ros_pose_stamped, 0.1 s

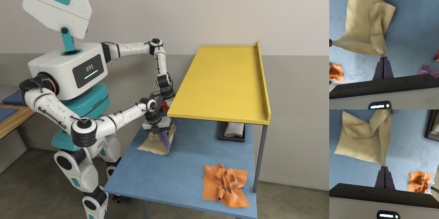R 505 1 84, 22 16 -96, 97 10 24, 2. L 488 202 85, 24 2 -97, -52 85 -11, 3. Base. Camera 887 -815 841, -36 77 -52, 92 37 -9
right_pose: {position: {x: 0.5053, y: 0.0011, z: 0.0844}, orientation: {x: 0.657, y: 0.741, z: 0.135, w: 0.029}}
right_gripper: {position: 0.0018}
left_pose: {position: {x: 0.4883, y: 0.2018, z: 0.0846}, orientation: {x: -0.274, y: 0.954, z: -0.022, w: 0.119}}
left_gripper: {position: 0.0026}
base: {forward: 0.0000, left: 0.0000, turn_left: 0.000}

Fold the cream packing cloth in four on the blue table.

right_pose: {position: {x: 0.5290, y: 0.0030, z: 0.0634}, orientation: {x: 0.655, y: 0.741, z: 0.143, w: 0.034}}
right_gripper: {position: 0.0003}
left_pose: {position: {x: 0.5120, y: 0.2046, z: 0.0636}, orientation: {x: -0.303, y: 0.944, z: -0.024, w: 0.127}}
left_gripper: {position: 0.0000}
